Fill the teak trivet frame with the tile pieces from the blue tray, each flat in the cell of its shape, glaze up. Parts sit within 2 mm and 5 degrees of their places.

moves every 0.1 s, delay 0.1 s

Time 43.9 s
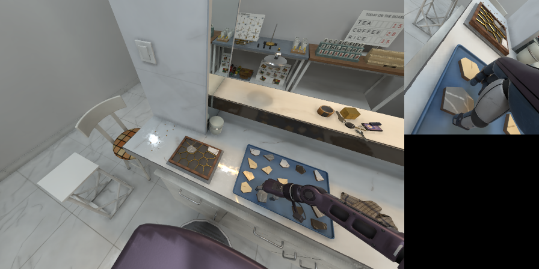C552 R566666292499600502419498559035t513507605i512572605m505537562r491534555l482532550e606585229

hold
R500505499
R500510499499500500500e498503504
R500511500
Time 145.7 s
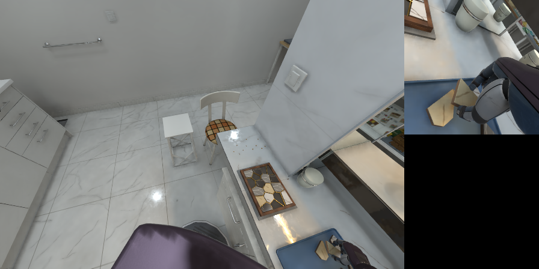C552 R626679244501600502552498586017t513519604i513559605m506538554r492534549l482534544e602578190

R490500544500513500500
R485500557500517500500
R481500563499519500500
R478500563499519500500
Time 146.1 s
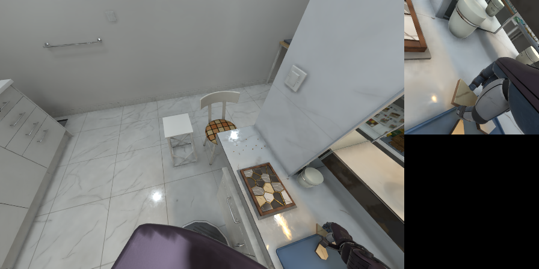C552 R623679261501600502566497575017t513519604i513559605m506538554r492535549l482534544e604583200

R476499561500518500500
R474499560500519500500
R472499559500519500500
R471499558500519500500
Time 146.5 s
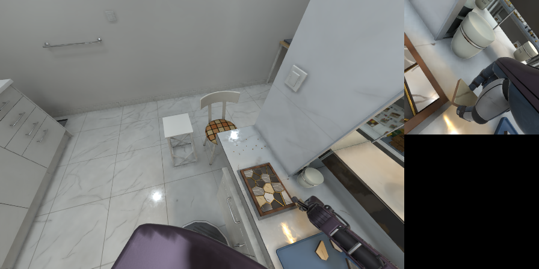C552 R613679286501600501583498555017t513519604i513559605m506538554r492535549l482534544e599598216

R468499558500519500500e471526558
R466500556500519499500e466520562
R464502555500519499500
R464504551500518499500
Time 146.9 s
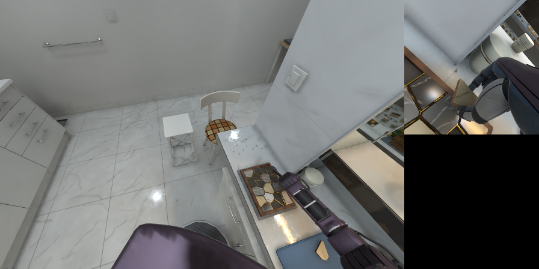C552 R601679310501600501595499531017t513519604i513559605m506538554r492535549l482534544e587608240

R468506542500515499500
R475507532500512499500
R483506521501508500500
R489504512501505500500
